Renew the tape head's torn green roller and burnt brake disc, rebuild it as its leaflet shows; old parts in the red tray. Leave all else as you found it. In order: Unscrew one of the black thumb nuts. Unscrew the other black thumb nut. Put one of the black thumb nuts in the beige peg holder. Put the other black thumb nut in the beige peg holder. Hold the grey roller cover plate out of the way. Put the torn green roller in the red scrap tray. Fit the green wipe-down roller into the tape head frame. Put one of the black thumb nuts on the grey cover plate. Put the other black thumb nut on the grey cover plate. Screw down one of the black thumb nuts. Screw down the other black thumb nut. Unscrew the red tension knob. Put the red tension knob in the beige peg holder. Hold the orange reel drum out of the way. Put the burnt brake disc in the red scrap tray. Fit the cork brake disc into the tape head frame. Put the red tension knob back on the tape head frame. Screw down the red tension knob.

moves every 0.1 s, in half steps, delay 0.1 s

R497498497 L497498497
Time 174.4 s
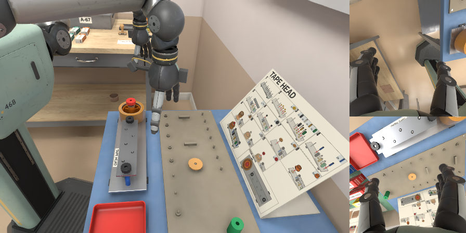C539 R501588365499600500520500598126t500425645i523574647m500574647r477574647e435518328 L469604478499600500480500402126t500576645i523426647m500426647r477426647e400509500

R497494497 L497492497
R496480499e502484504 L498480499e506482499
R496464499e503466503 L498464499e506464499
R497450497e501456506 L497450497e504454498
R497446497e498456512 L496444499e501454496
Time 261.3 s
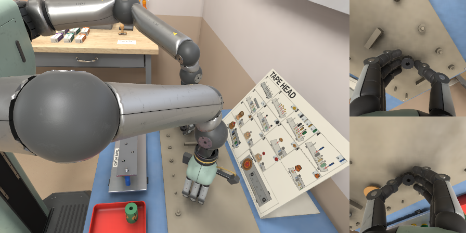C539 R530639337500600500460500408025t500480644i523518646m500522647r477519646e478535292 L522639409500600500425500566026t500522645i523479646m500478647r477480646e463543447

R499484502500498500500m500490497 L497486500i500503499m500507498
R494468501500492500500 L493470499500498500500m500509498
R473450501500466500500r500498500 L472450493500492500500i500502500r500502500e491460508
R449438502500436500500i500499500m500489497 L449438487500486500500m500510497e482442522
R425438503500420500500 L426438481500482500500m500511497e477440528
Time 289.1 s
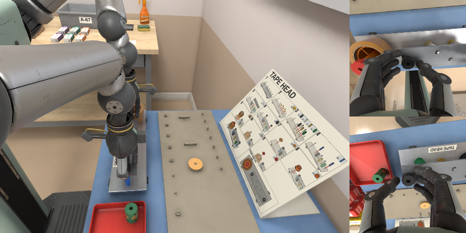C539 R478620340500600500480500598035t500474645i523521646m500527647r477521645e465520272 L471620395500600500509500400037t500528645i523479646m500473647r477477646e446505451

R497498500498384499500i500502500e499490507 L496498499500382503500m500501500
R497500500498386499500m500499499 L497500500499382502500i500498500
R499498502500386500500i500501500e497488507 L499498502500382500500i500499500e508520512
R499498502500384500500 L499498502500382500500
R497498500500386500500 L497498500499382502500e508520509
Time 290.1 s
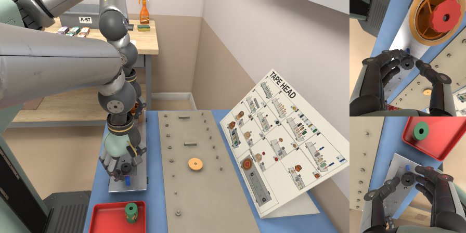C539 R478620340499600500429499430034t500474645i523524646m500525646r477524646e463514275 L471620395500600500575500566034t500527645i523476647m500475647r477476646e450515458

R497498500500386500500 L497498500500382503500
R497498500498386499500 L499498502500382503500e506518505
R499498502500384500500 L499500502499380502500
R497498500500386500500e503504500 L499500502500384500500e505518507
R497498500500388500500 L497500500499384502500
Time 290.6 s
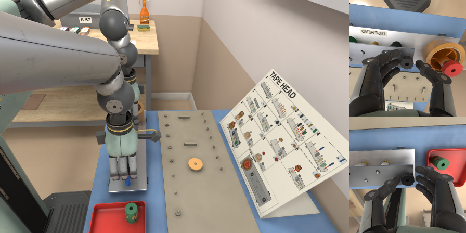C539 R478620340500600500528500404034t500474645i523524646m500525646r477524646e462511276 L471620395500600500473500596034t500527645i523476647m500475647r477476646e452520460

R498500499500388500500 L498498499499384502500
R497500500498394499500 L497498500499390502500e503514503
R497498500498432499500 L497498500500430500500
R497498500500476500500 L497498500500476500500
hold
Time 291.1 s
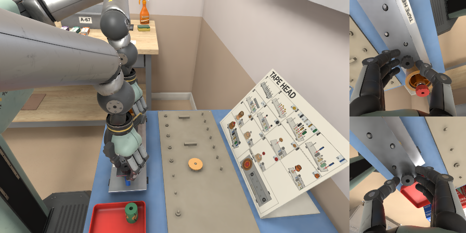C539 R477620340500600500593500464034t500474645i523524646m500525646r477524646e462510277 L471620395500600500406500535034t500527645i523476647m500475647r477476646e453524461

hold
R499498502500502500500t500502500i500498500m500499500r500499500 L497500500500502500500t500498500i500502500m500502500r500501500
R499498502500504500500t500505500i500495500m500496500r500496500 L497498500500504500500t500495500i500505500m500505500r500505500
R499498502500506500500 L497498500500506500500t500495500
R497498500500514500500t500505500i500495500m500496500r500496500 L499498502500514500500t500495500i500505500m500505500
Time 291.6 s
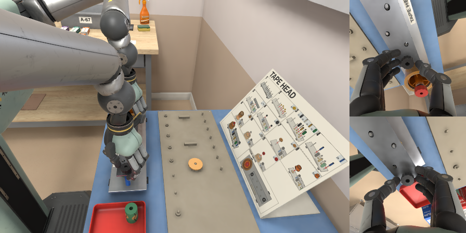C539 R478620340500600500593500464032t500475645i523523647m500524646r477523646e462510277 L471620394500600500406500535031t500525645i523477647m500476647r477477646e453524461

R497498500500550500500t500499500i500495500m500496500r500496500 L497500500501548498500t500495500i500505500m500501500r500505500
R497498500500588500500t500499500m500501500r500496500 L497500500501584498500t500496499i500501500m500503499r500501500
R498500499500604500500t500504499i500499500m500499500r500499500 L497498500501600498500t500489496i500504499m500507498r500504499e497486495
R497500500501608498500t500513496i500496499m500495499r500497499 L497498500498604499500t500482492i500507497m500512496r500507497
R497498500500610500500t500521492i500493497m500490497r500493497e506510499 L497500500498604499500t500480492i500508497m500513496r500508497e497484495
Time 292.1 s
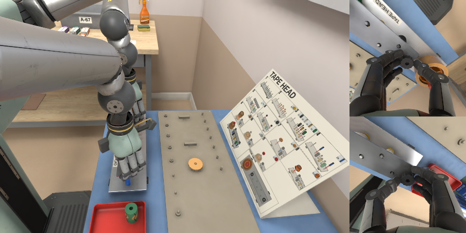C539 R478620340499600500560501420029t500476645i523517647m500522647r477518646e463513275 L471620395500600500437500578026t500521645i523483646m500477647r477482646e453522460

R499498502500608500500t500522491i500491496m500489496r500492497 L497498497501604498500t500481492i500508497m500516495r500508497
R500498497500608500500i500492497m500487496r500493498 L497498497501606498500m500517495r500505499
R499498494500610500500m500484495e503510497 L495498496500606500500t500483493m500519494e496486492
R498498493500610500500t500518493 L494498495501604498500
R497498495498610499500t500517493 L493498497501604498500t500484493i500501500
